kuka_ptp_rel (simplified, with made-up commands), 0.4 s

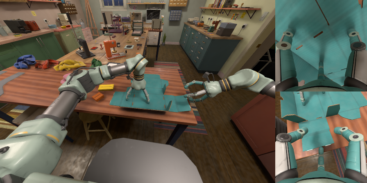R joints 92 62 -96 93 -65 64 -138, 538 -233 79, 18 74 -65, 77 -52 -38, 79, tips 0 -48 147, 41 24 147, -41 23 146. L joints 84 19 -80 85 -138 121 21, 542 67 15, 0 0 -100, 100 -5 0, 142, tips 0 82 147, 71 -41 147, -71 -41 147. Torso joints 284. Base. Camera 106 10 465, 73 11 -68, 14 -99 0

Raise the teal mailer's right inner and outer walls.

R: PTP_REL {A1 -0.24, A2 0.06, A3 -0.49, A4 -0.32, A5 0.51, A6 -0.33, A7 -0.83}
R: GRIP(79.2)
L: PTP_REL {A1 0.01, A2 0.02, A3 0.01, A4 0.07, A5 0.00, A6 0.02, A7 0.03}
L: GRIP(132.9)
L: SET_thumb({thumb_x 0.0, thumb_y 0.3, thumb_z -1.0})
